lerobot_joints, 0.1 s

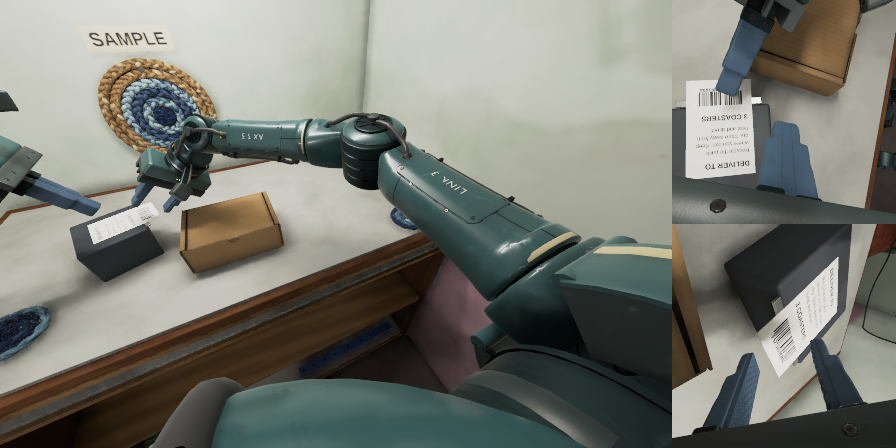R joints 95 2 -98 50 -54 43 26, 627 138 107, 24 72 -65, -25 69 68, 45. L joints 109 44 -102 72 -49 78 -60, 556 199 166, 4 -54 -84, -100 -8 0, 0. Torso joints 239. Base. Camera 105 -37 394, 67 -33 -66, -44 -90 0
{"right_j1.pos": 94.6, "right_j2.pos": 1.8, "right_j3.pos": -98.2, "right_j4.pos": 49.9, "right_j5.pos": -54.2, "right_j6.pos": 43.3, "right_j7.pos": 26.1, "right_grip.pos": 41, "left_j1.pos": 109.0, "left_j2.pos": 44.3, "left_j3.pos": -101.8, "left_j4.pos": 72.5, "left_j5.pos": -49.4, "left_j6.pos": 78.4, "left_j7.pos": -59.6, "left_grip.pos": 0, "t1.pos": 238.8, "forward.pos": 0.0, "left.pos": 0.0, "turn_left.pos": 0.0}

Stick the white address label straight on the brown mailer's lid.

{"right_j1.pos": 93.0, "right_j2.pos": -1.7, "right_j3.pos": -98.1, "right_j4.pos": 45.1, "right_j5.pos": -54.3, "right_j6.pos": 42.8, "right_j7.pos": 25.1, "right_grip.pos": 41, "left_j1.pos": 110.2, "left_j2.pos": 49.4, "left_j3.pos": -101.8, "left_j4.pos": 82.6, "left_j5.pos": -50.8, "left_j6.pos": 75.8, "left_j7.pos": -55.2, "left_grip.pos": 0, "t1.pos": 238.8, "forward.pos": 0.1, "left.pos": 0.0, "turn_left.pos": 0.0}
